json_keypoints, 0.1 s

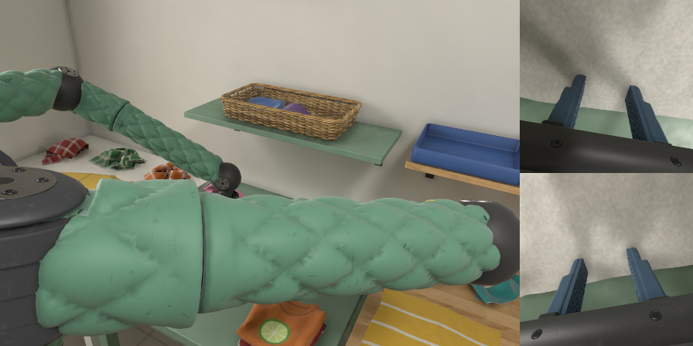R 683 -172 823, 4 8 -100, 90 -44 0, 44. L 766 -4 823, -3 -8 -100, -90 44 0, 45. Base. Camera -31 -546 1558, 77 43 -46, 50 -87 3
{"right": {"points": [678.7, -181.9, 942.8, 654.1, -158.3, 823.3, 711.9, -186.5, 823.2]}, "left": {"points": [769.7, 5.3, 942.8, 736.5, 9.8, 823.1, 794.8, -18.6, 823.4]}, "base": [0.0, 0.0, 0.000]}

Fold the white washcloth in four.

{"right": {"points": [678.7, -181.7, 940.3, 654.1, -158.2, 820.8, 711.9, -186.4, 820.7]}, "left": {"points": [769.7, 5.4, 940.3, 736.5, 9.9, 820.6, 794.8, -18.5, 820.9]}}
